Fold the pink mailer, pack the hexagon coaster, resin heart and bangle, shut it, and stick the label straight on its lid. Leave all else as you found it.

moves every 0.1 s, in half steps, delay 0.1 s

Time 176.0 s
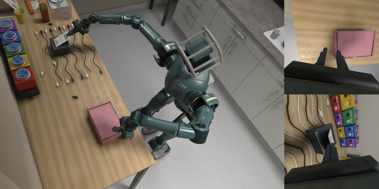C557 R421822565420550466454413480000e540790581 L519815379472596500478493597030e608753363

R503450495
R520438487
R540444464
R554470427502500499500
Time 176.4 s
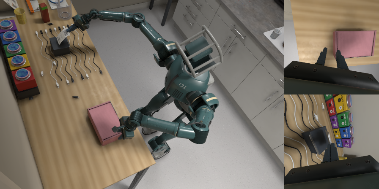C557 R424810562420550466454413481000e541788582 L519815379472596500478493597030e608753363

R562490401
R564498391501498502500
R564498391
R564500391
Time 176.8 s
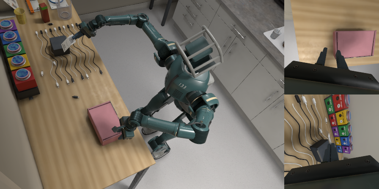C557 R436808541420550466455413480000e548792588 L519815379472596500478493597030e608753363

R564500391
R563498392
R563498392500498500500
R564498391
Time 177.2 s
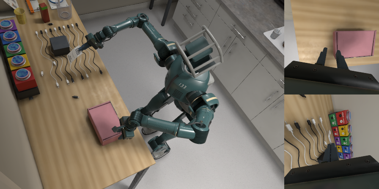C557 R450807517421550465455413479000e548792587 L519815379472596500478493597030e608753363

R564500391e465466472
R563498392499498498500e458454459
R549498416
R524500459
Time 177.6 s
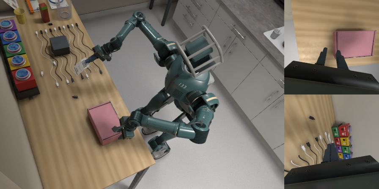C557 R463807493422550463455413478000e540784581 L519815379472596500478493597030e608753363

hold
R500500503500500500500
hold
hold
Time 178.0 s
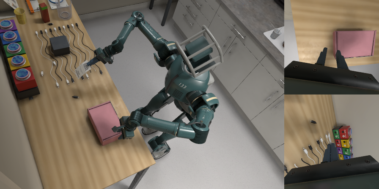C557 R465807490422550464455413479000e538782579 L519815379472596500478493597030e608753363

R525500455
R551498409
R565498388500498500500e447446420
R564498391e451446409
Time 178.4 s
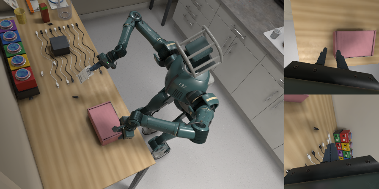C557 R471807477422550463455414479000e533778573 L519815379472596500478493597030e608753363

R564498391501498502500e454448396
R563500392e460456387
R562496391500498500500e467462381
R562498391e478466375
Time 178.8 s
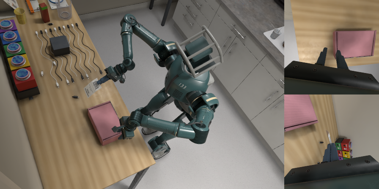C557 R485806453422550463455413478000e523767551 L519815379472596500478493597030e608753363

R563498392500498500500e490470373
R564498391e500476373
R563498392500496500500e509484376
R558504399
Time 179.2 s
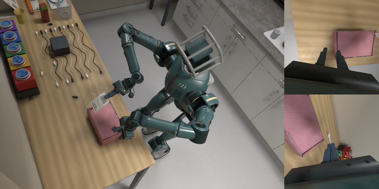C557 R498806429423550462455414477000e519761523 L519815379472596500478493597030e608753363

R543524418
R521546443
R502558468
R493558488
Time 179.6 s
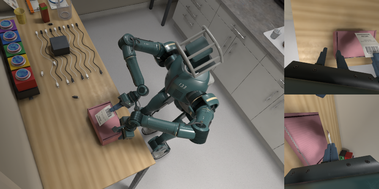C557 R505813413423551461455414477000e521762502 L519815379472596500478493597030e608753363

R494548499
R501538502
R508532504
R511530507
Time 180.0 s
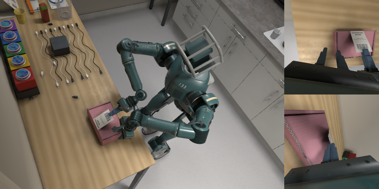C557 R505823412423551461455414477000e520768499 L519815379472596500478493597030e608753363

R511530507
R511532507
R511530504e500510490
R509526505e501508492
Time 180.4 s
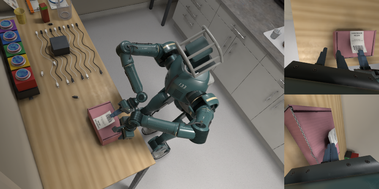C557 R507829414423551461455414477000e519772498 L519815379472596500478493597030e608753363

R505514503
hold
hold
hold
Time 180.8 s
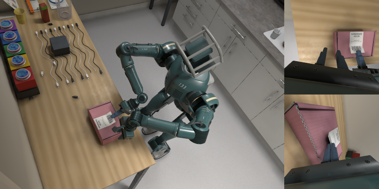C557 R508832414423550461455414477000e519773496 L519815379472596500478493597030e608753363

L478510520500494497500
L453522544499488496500
L434532565497484492500
L423534573495480494500
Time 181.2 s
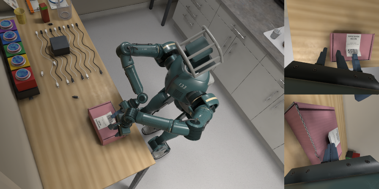C557 R508832414423551461455414477000e519773496 L513818386475597498472494596030e602754367

R500500500 L418538577495480494500
L421540575498480494500
L434546562499484496500
L451550544498488497500
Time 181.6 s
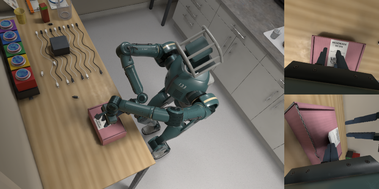C557 R508832414423551461455414477000e519773496 L496826402481598492458499591030e581760385

L472548519
L488542504
L498534497
L500528500
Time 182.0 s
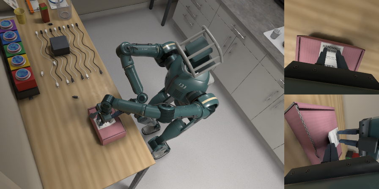C557 R508832414423551461455414477000e519773496 L491836406482598491455500589030e573768393

L500514500
L500514500
R500502500500500500500
hold
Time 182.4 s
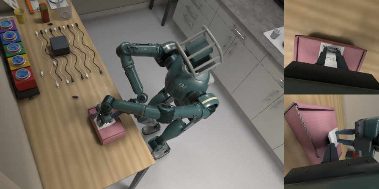C557 R508832414423550461455414477000e519773496 L491837406481598491455500589029e573769393

R500502500500500500514
hold
R500500500
hold
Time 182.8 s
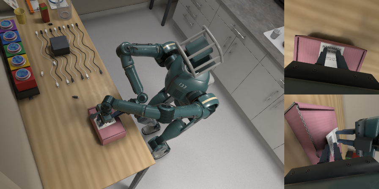C557 R508832414423550460456413477014e519773496 L491837406481598490455500589029e573769393

R501498502
R517488509
R533476525500502497500
R528474549499506488500
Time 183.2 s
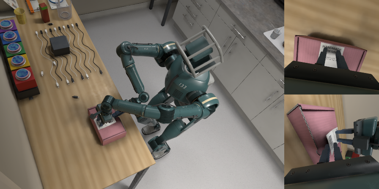C557 R511830416423550461455414477014e519772497 L491837406481598490455500589029e573769393

R513480571497512480500
R500484594494518469500
R492486610492522461500e484490625 L500512500
R486484618490530455500 L499504498
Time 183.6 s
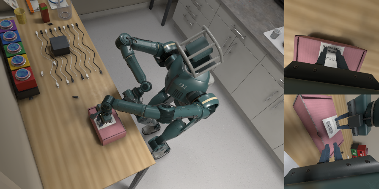C557 R514825433430562465439422486014e517769510 L491837406481598490455500589029e573769393

R482482613487536451500 L503494500
R476478603488546449500 L516484508
R474472587489552447500 L531480517e520462490
R473470569492552451500 L539492520e521462488
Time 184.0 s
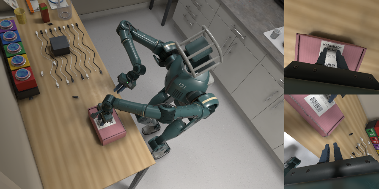C557 R510821456447582476415449514014e517770539 L494835408482598491455500589030e574767392

R475472555492548458500 L536508517e519474488
R481478543494538467500 L523518510
R486484531496528475500 L508520504
R492492516499516488500 L500516500
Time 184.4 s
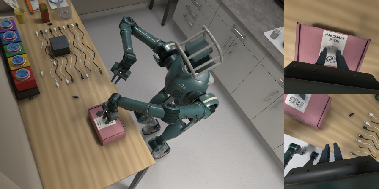C557 R506815468467593484413477544014e521772551 L500837410482598491455500589030e578761390

hold
L500500500
L501492502
L515482509
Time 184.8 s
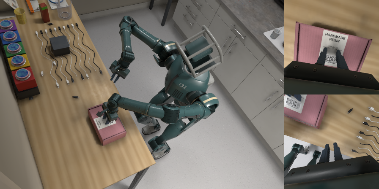C557 R505815469469594485415480548014e521772552 L500838410482598491455500589030e578762390

L531478517
L539492520
L536510520
L521518511
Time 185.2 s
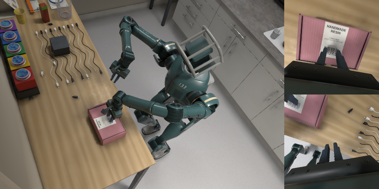C557 R506815469469594485415480548014e521772552 L506835414481598491455500589030e581757388

L508520504
L500516500
L500510500
hold
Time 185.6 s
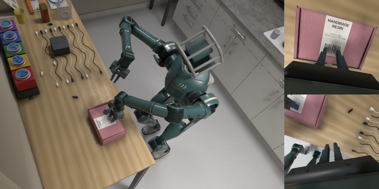C557 R506815469469594485415480548014e521772552 L508838415482598491455500589030e581757388

L500508500
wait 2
L480484490500500500500
L457466478500500503500
L428468463498500507500
L413488454495500509500
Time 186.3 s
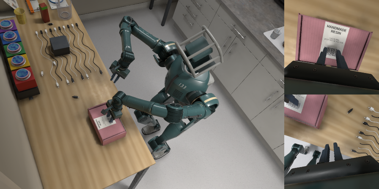C557 R505815469469594485415480548014e521772552 L504835413481598491455500589030e580758388

L426510461495500507500
L451522473497500505500
R500500500 L476528486
L492526496
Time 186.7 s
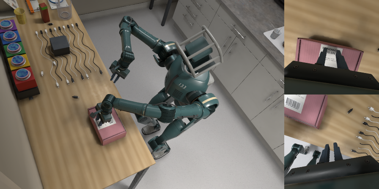C557 R505815469469594485415480548014e521772552 L489835405477596488455500589030e574767393

L499516498
hold
hold
R497502500499500498540 L500482500502500499540
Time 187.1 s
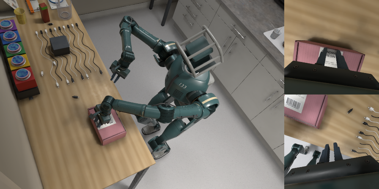C557 R506815469469594485415480548014e521772552 L488837404475596487455500589030e573769393

R497500500499500498540 L506450498502500499540
R500498500500500500540 L537430489498504501540e537438476
R503498500501500502540 L575438482498506501540
R503500500500500500540 L599456473497508500540
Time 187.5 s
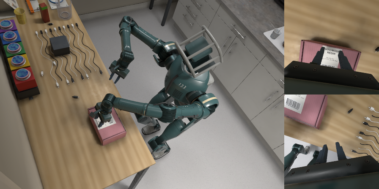C557 R505815469470594484415481548032e521772552 L491829403476596487456500590050e576763391

R500502500500500500540 L609472470497508500540
R500500500500500500540 L612476471497508500540
R500500500500500500540 L613478472497508500533e597464439
R500500500500500500540 L615478471496510498500e600482437
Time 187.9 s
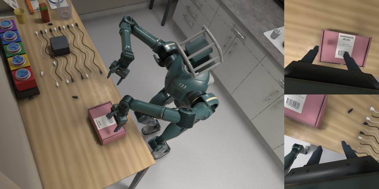C557 R505815469470594484415480548068e521772552 L513821397474596487461502592086e595748377

R500500500500500500533 L612478471496510498500
L603480473497508500500
L590482478499506498500e586506458
L572486482499506498500e568520460
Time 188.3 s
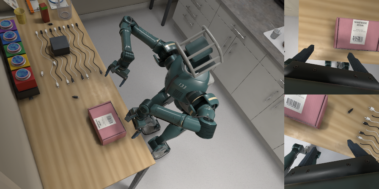C557 R505815469470594484415481548104e521772552 L536816390472595486467504594110e617745365

L550490486499504498500e548520470
L528496491
hold
hold
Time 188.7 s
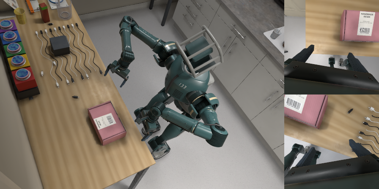C557 R505815469470594484415480548110e521772552 L548814387472595487470505595110e628749358

hold
hold
hold
hold
